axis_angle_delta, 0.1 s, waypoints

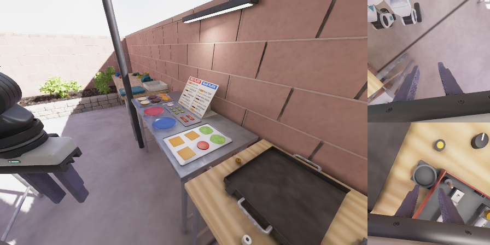R 205 -556 937, -1 -1 -100, -63 -77 1, 46. L 330 270 1064, 0 0 -100, 0 100 0, 47. Base. Camera 160 -3 1375, 85 -3 -52, -3 -100 0

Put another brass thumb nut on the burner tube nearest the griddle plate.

right position: 2.8 1.8 0.0; rotation: 0.16 -0.10 -0.98 1.5
left position: 0.1 -0.1 0.0; rotation: 0.52 -0.65 -0.55 0.1
base: 0.0 0.0 0.0
